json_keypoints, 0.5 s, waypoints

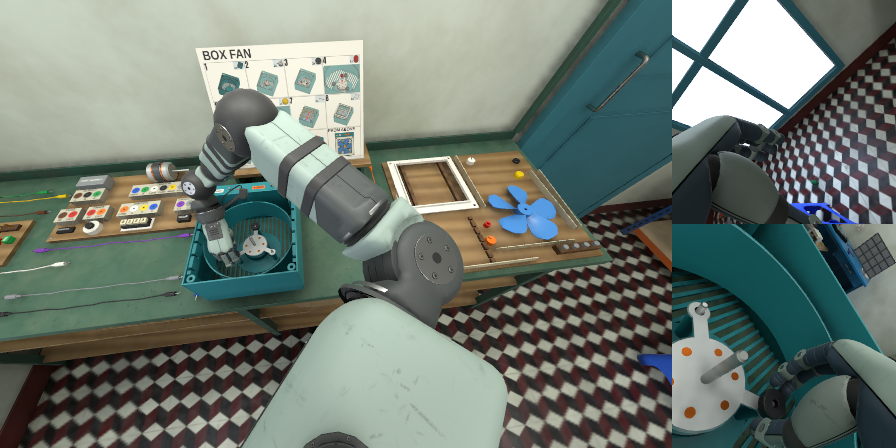R 472 -139 64, 1 0 -100, -76 66 0, 30, tips 12 18 105, 20 60 105, 5 61 105, -8 34 55. L 141 589 169, 0 0 -100, -63 -78 0, 81, tips 13 10 103, 18 -89 104, 3 -89 105, -11 -90 102. Base. Head -57 57. Camera 91 -57 639, 29 -46 -84, -84 -54 0
{"right": {"points": [470.6, -138.9, 184.2, 490.6, -155.0, 64.3, 452.7, -122.2, 64.1], "thumb": [12.4, 17.8, 104.8], "index": [19.6, 60.2, 105.2], "middle": [5.3, 60.8, 105.1], "ring": [-8.3, 33.6, 55.1]}, "left": {"points": [140.6, 588.8, 289.1, 109.1, 549.4, 169.1, 172.3, 627.7, 169.1], "thumb": [12.6, 10.3, 103.3], "index": [17.7, -89.0, 104.3], "middle": [3.4, -89.5, 105.3], "ring": [-10.6, -90.1, 102.1]}, "base": [0.0, 0.0, 0.000], "head": [-1.000, 0.999]}

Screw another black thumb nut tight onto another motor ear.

{"right": {"points": [471.2, -137.1, 182.6, 480.9, -146.2, 62.7, 463.0, -128.2, 62.6], "thumb": [13.2, 29.2, 103.0], "index": [19.6, 53.7, 104.3], "middle": [5.3, 54.5, 104.3], "ring": [-8.3, 33.6, 54.1]}, "left": {"points": [140.6, 589.1, 288.9, 109.1, 549.6, 169.0, 172.2, 627.9, 168.8]}, "base": [-0.1, 0.0, 0.000], "head": [-0.999, 0.999]}
